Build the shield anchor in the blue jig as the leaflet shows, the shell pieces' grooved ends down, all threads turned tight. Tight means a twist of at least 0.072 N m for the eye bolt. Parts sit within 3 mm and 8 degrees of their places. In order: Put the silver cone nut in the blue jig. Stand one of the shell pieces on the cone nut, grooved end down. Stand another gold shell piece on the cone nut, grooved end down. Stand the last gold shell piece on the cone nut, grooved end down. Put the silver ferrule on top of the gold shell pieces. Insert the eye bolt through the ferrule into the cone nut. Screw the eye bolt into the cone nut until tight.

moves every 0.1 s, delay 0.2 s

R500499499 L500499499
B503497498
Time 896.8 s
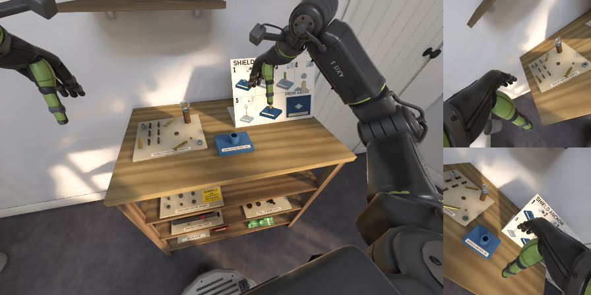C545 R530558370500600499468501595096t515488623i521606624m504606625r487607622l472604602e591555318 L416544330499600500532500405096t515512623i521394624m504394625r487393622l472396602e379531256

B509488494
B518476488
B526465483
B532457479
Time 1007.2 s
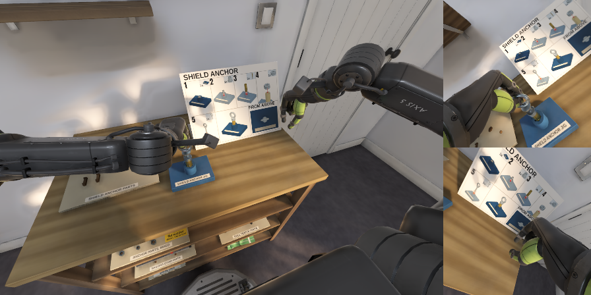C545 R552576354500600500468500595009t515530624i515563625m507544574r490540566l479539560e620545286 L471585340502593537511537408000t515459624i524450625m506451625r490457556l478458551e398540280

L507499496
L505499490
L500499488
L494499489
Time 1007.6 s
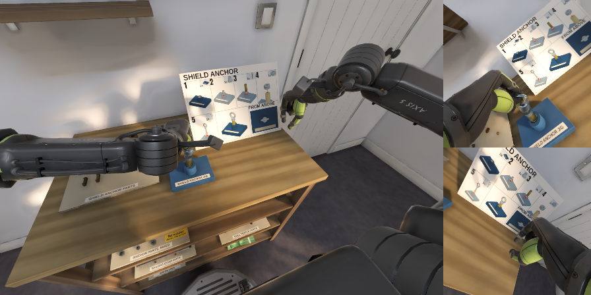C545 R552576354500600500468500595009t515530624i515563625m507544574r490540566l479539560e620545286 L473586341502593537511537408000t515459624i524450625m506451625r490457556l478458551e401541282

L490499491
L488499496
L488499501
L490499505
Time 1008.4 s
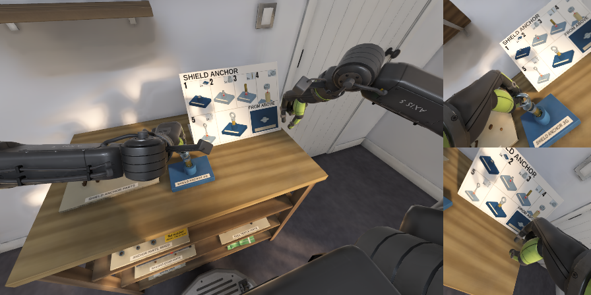C545 R552576354500600500468500595009t515530624i515563625m507544574r490540566l479539560e619545286 L468587340502593537511537408000t515459624i524450625m506451625r490457556l478458551e396541279

L506498494
L504498493
hold
hold
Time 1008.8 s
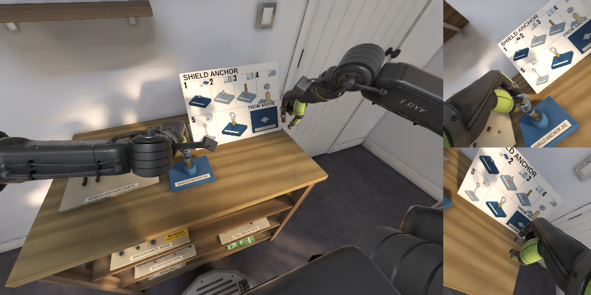C545 R552576354500600500468500595009t515530624i515563625m507544574r490540566l479539560e619545286 L470587341502593537511537408000t515459624i524450625m506451625r490457556l478458551e398541280

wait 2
Lt500495499i499503499m500502499
Lt500501500i500501500m500501500
Lt500502500i500498500m500498500
Lt500504500i500496500m500495500
Lt500510500i500488499m500489500r500501502l500501501
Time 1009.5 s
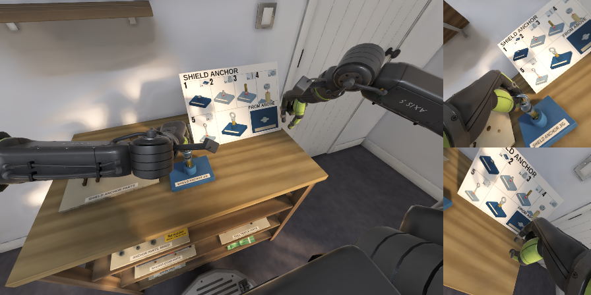C545 R552576354500600500468500595009t515530624i515563625m507544574r490540566l479539560e619545286 L471587340502593537511537408000t515461624i524449626m507450625r490457556l478458551e398541280

L499499499499500499500t500524500i501473501m500478501r500504503l501503503
L499499499493500499500i501476500m500482500r500501505l500501504
L499499500487500500500t500515500i500483500m500482500r500501504l500501503
L499499501485500500500r500498505l500499504
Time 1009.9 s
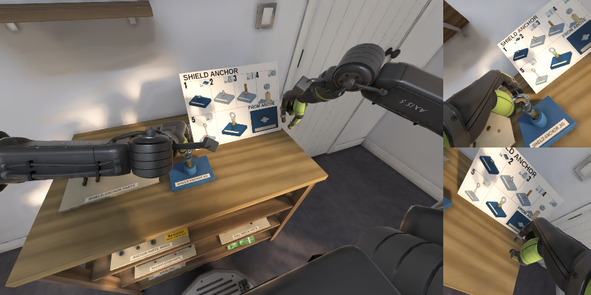C545 R552576354500600500468500595009t515530624i515563625m507544574r490540566l479539560e619545286 L471587340502593535511535407026t515475624i524432626m507435625r490459558l478460553e398541280

L499500501485500500500r500501505l501501505
L499500500485501499500
L499501500484501499500r500501503
L499501500484500500500e509494505
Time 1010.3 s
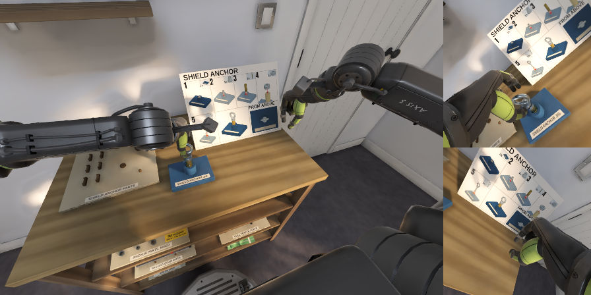C545 R552576354500600500468500595009t515530624i515563625m507544574r490540566l479539560e619545286 L470587340503599511511510401048t515485624i524421625m507422625r490460565l479461559e400538281

L499501500485500500500
L499501500485500500500
L499501500485500499500
L499501501485501499500
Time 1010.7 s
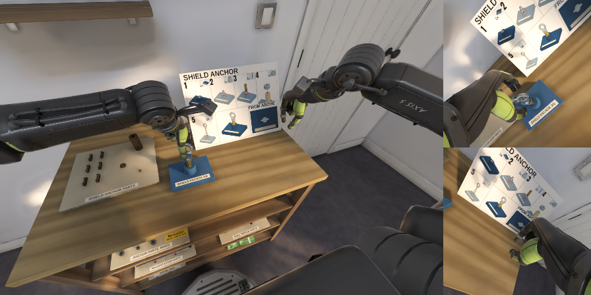C545 R552576354500600500468500595009t515530624i515563625m507544574r490540566l479539560e619545286 L470588340503599490511489401048t515485624i524421625m507422625r490460566l479461559e403537283

L498500502486501499500
L491500504491499500500
L484499508497498500500
L483499516500498500500
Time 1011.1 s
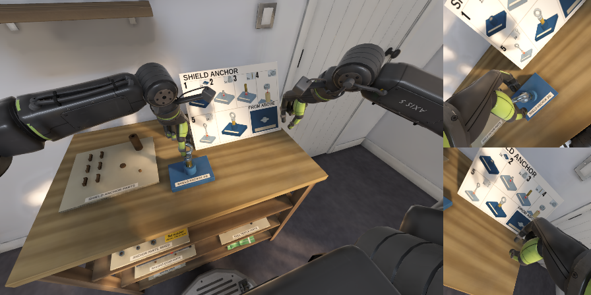C545 R552576354500600500468500595009t515530624i515563625m507544574r490540566l479539560e619545286 L468589340504595468510467406048t515485624i524421625m507422625r490460566l479461559e408538286

L489499523501497500500
L504500524501496500500
L517500520501496500500e527497512
L524499505500497500500
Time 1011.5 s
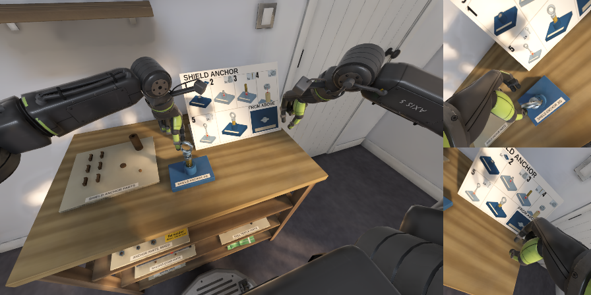C545 R552576354500600500468500595009t515530624i515563625m507544574r490540566l479539560e620545286 L465589350505594468515467407049t514486624i524421625m507422625r490460566l479461559e412539288

L523498488500496500500
L510499475501496500500
L495499471501496500500t502501500
L479499480500496500500
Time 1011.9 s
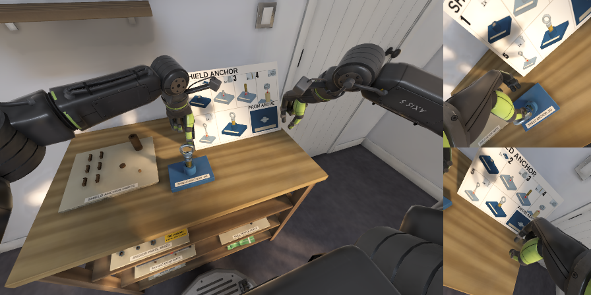C545 R552576354500600500468500595009t515530624i515563625m507544574r490540566l479539560e619545285 L473589348507594468519467408047t514484624i524421625m507422625r490460566l479461559e417538289

L471499494500496500500
L475500511500496500500t499501500
L487500523499497500500t498501500
L505499524499497500500
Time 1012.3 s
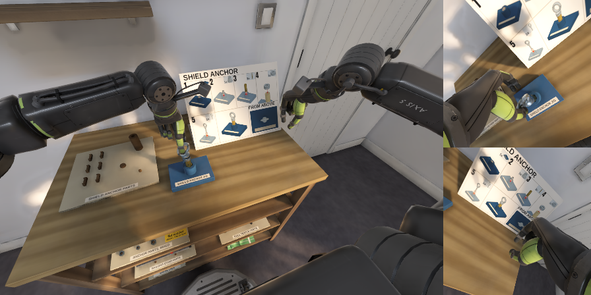C545 R552576354500600500468500595009t515530624i515563625m507544574r490540566l479539560e620545286 L464589345509595469525468409049t516486624i524421625m507422625r490460566l479461559e408538286

L519499516500497500500t499499500
L525499499501496500500e519495507
L521499483501496500500t501498500
L505499473501496500500t502499500
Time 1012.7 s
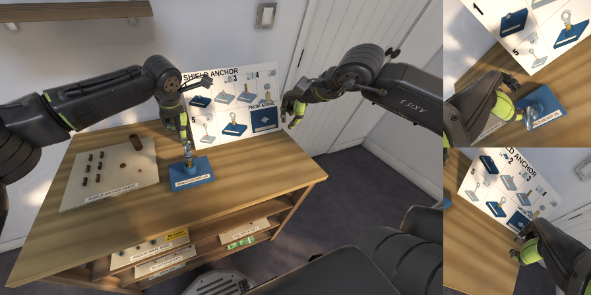C545 R552576354500600500468500595009t515530624i515563625m507544574r490540566l479539560e619545285 L470589351510594469530467410048t513485624i524421625m507422625r490460566l479461559e417538289

L489499472500496500500
L476499484500496500500
L471499500500496500500t500502500
L479500516499496500500
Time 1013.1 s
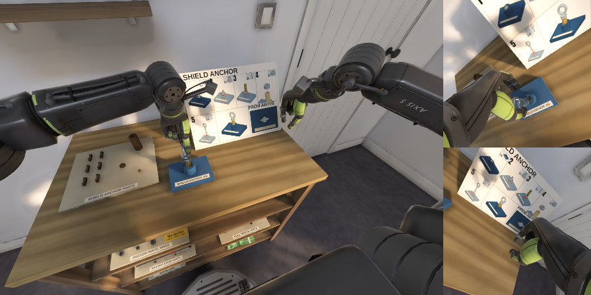C545 R552575354500600500468500595009t515530624i515563625m507544574r490540566l479539560e619545286 L469589342512595470534468412046t516483624i524421625m507422625r490460566l479461559e412537287

L492500525499497500500
L510500522500497500500t499499500
L523499511501496500500
L524499493501496500500e516494506
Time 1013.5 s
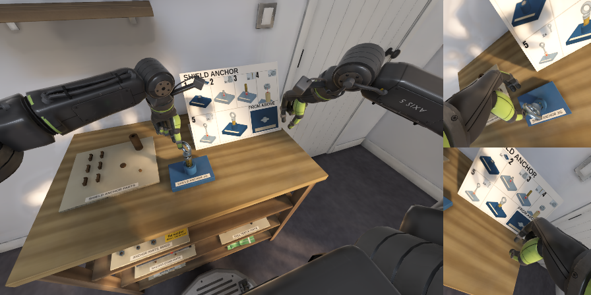C545 R552576354500600500468500595009t515530624i515563625m507544574r490540566l479539560e620545286 L464590350514594470540467415049t515486624i524421625m507422625r490460566l479461559e413538288

L517499478501496500500t502499501e502493500
L500499472500497500500
L484499475500497500500
L474499489500496500500
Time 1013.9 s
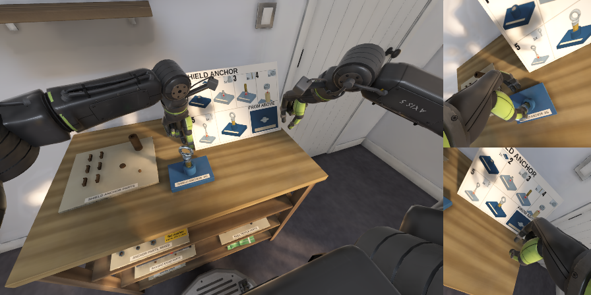C545 R552576354500600500468500595009t515530624i515563625m507544574r490540566l479539560e619545286 L471590346515595472544468416046t515483624i524421625m507422625r490460566l479461559e416537289

L472499505500496500500t499502500
L483500519499496500500t498501499
L498500525499496500500
L515500518500497500500t499499499
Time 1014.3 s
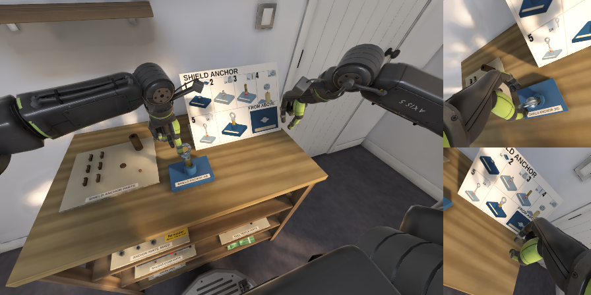C545 R552576354500600500468500595009t515530624i515563625m507544574r490540566l479539560e620545286 L461590346517595472550467420049t516486625i524421625m507422625r490460566l479461559e409538286

L525499506501497500500t501498500
L523499488501496500500
L513499475501496500500e498494498
L494499472500496500500t501500500
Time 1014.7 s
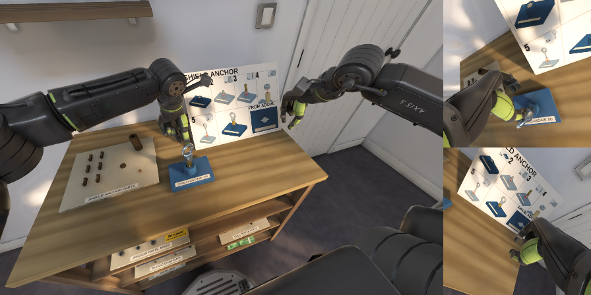C545 R552576354500600500468500595009t515530624i515563625m507544574r490540566l479539560e619545285 L469591350518594473553467422048t514484624i524421625m507422625r490460566l479461559e416538289

L479499477500496500500t501502500
L472499494500496500500
L474499511500497500500t499501500
L488500522499497500500
